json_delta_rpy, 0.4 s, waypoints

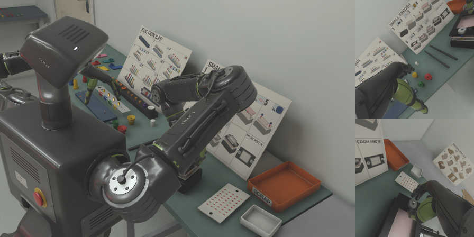R 396 -84 909, 0 0 -100, 0 -100 0, 33, tips 15 22 125, 24 70 125, 6 70 125, -10 40 66, -21 39 60. L 384 332 960, 1 0 -100, -91 42 0, 96, tips 15 12 123, 21 -106 124, 4 -106 125, -13 -107 122, -28 -104 102. Base. Camera -315 -624 1563, 66 56 -50, 67 -74 5

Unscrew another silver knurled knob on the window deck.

{"right": {"position": {"x": -0.5, "y": 0.7, "z": 0.1}, "rotation": {"roll": 0.1, "pitch": 0.1, "yaw": 0.2}, "grip": 0.24, "thumb": {"thumb_x": 0.0, "thumb_y": 6.0, "thumb_z": 0.0}, "index": {"index_x": 0.0, "index_y": -5.0, "index_z": 0.0}, "middle": {"middle_x": 0.0, "middle_y": -4.0, "middle_z": 1.0}, "ring": {"ring_x": -0.1, "ring_y": 0.1, "ring_z": -0.1}, "little": {"little_x": -0.4, "little_y": 1.1, "little_z": -1.4}}, "left": {"position": {"x": -0.5, "y": -0.5, "z": 0.3}, "rotation": {"roll": 0.1, "pitch": -0.1, "yaw": 0.0}}, "base": {"forward": -0.1, "left": 0.2, "turn_left": 0.1}}
